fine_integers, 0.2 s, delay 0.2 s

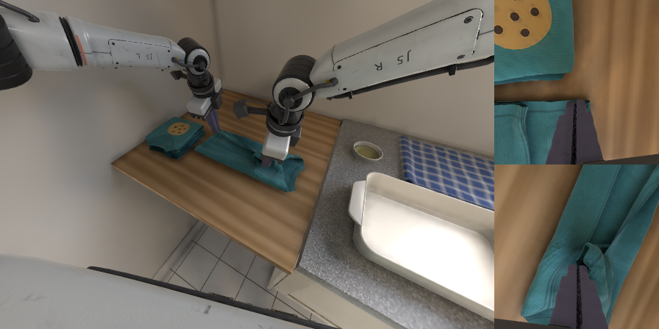R 477 26 47, 25 13 -96, 97 -5 24, 2. L 616 230 31, 25 1 -97, 96 -15 25, 2. Base. Head 12 49. Camera 147 16 403, 65 13 -75, 20 -98 0
47677,2556,4713,21822,21040,4097,234,61643,22986,3078,22542,19371,2990,157,0,0,0,2017,8493

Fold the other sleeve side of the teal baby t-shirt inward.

47256,2683,3834,21626,21137,4050,403,61445,23115,2635,22248,19525,2891,329,-3,0,-1,2018,8491
